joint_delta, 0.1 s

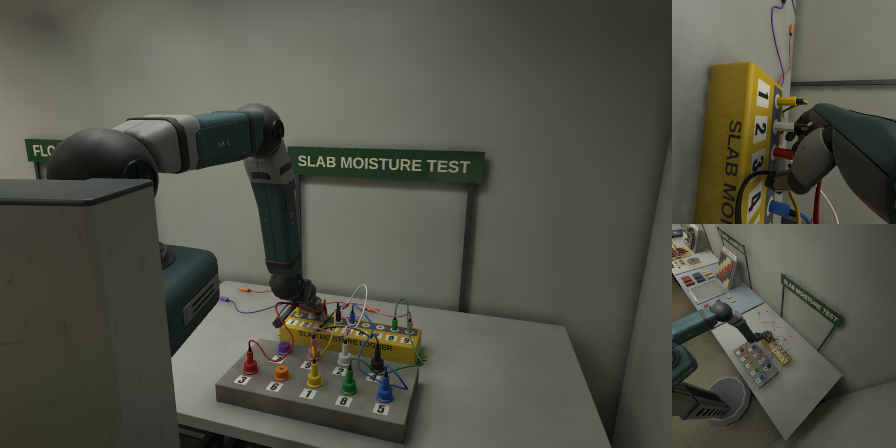R joints 16 77 93 -45 -54, 648 -189 65, 31 -60 -74, 91 41 5, 18, tips 17 24 106, 17 72 107, 6 44 75. Torso joints 889. Base. Camera -420 -315 597, 96 9 -25, 9 -100 0

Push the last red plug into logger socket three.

R500472525503499498t500500499i500497501m500500502 B500500500
